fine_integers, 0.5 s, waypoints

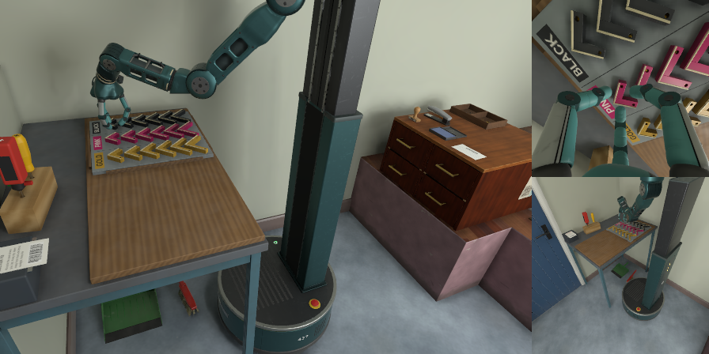R 558 -267 948, 1 -1 -100, -49 87 -1, 32, tips 0 -24 152, 21 12 152, -21 12 152. Base. Camera 559 945 1487, -37 -75 -55, -91 40 6
55769,-26699,94806,-7853,30345,-119,3166,0,-2389,15194,2130,1230,15232,-2070,1195,15229,0,0,0

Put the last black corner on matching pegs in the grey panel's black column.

52534,-8693,98005,-7851,30399,-3,3214,0,-2344,15207,2098,1227,15238,-2021,1193,15225,1,0,-2
